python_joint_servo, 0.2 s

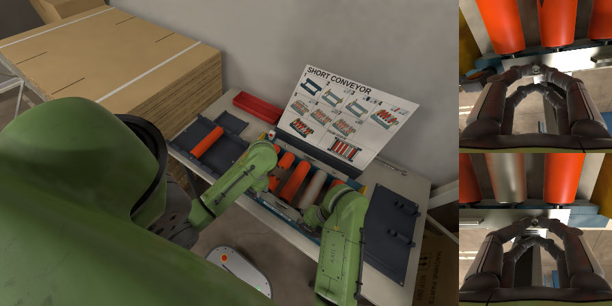R joints -20 -44 78 72 129 136 -123, 371 -93 91, -1 0 -100, 3 -100 0, 7, tips 18 -13 146, 18 11 146, -18 5 146, -18 -5 146. L joints -11 -53 86 69 47 -129 138, 371 141 90, 0 0 -100, -17 -99 0, 7, tips 19 12 147, 18 -12 146, -18 -5 145, -18 6 145. Torso joints 750. Base. Camera 88 43 779, 44 34 -83, 60 -80 0
right.servo_j([-0.345, -0.770, 1.363, 1.265, 2.256, 2.369, -2.139])
right.gripper.move(0.007)
right.move_thumb(0.018, -0.013, 0.146)
right.move_index(0.018, 0.011, 0.146)
right.move_middle(-0.018, 0.005, 0.146)
right.move_ring(-0.018, -0.005, 0.146)
left.servo_j([-0.191, -0.917, 1.507, 1.205, 0.814, -2.254, 2.406])
left.gripper.move(0.007)
left.move_thumb(0.019, 0.012, 0.147)
left.move_index(0.018, -0.012, 0.146)
left.move_middle(-0.018, -0.005, 0.145)
left.move_ring(-0.018, 0.006, 0.145)
torso.move(0.750)
base.move(0.000, 0.000, 0.000)

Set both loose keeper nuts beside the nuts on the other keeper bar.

right.servo_j([-0.349, -0.781, 1.380, 1.260, 2.249, 2.368, -2.186])
right.gripper.move(0.000)
right.move_thumb(0.018, 0.001, 0.140)
right.move_index(0.018, -0.009, 0.137)
right.move_middle(-0.018, -0.011, 0.137)
right.move_ring(-0.018, 0.011, 0.137)
left.servo_j([-0.193, -0.924, 1.524, 1.195, 0.814, -2.254, 2.457])
left.gripper.move(0.000)
left.move_thumb(0.018, -0.002, 0.141)
left.move_index(0.018, 0.008, 0.137)
left.move_middle(-0.018, 0.012, 0.137)
left.move_ring(-0.018, -0.011, 0.137)
